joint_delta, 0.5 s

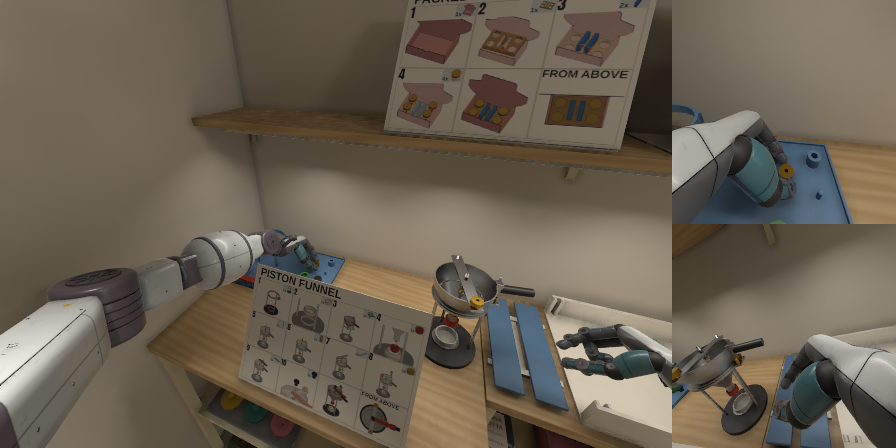R joints 58 100 -80 119 17 1 125, 517 -446 175, 27 71 -65, 93 -36 0, 10, tips 21 37 153, 23 80 154, 8 54 93. L joints 77 33 -84 54 102 -26 19, 927 177 28, 2 -58 -82, -100 -4 0, 15, tips 23 -33 153, 23 -83 155, 9 -55 92. Torso joints 553. Base. Camera 138 9 696, 85 9 -52, 10 -99 0

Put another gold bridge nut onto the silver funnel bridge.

R496500505500500500501501t500500500i500500500m500500500 L500498500498499502499485t499492499i500506499m500500499 B500500500
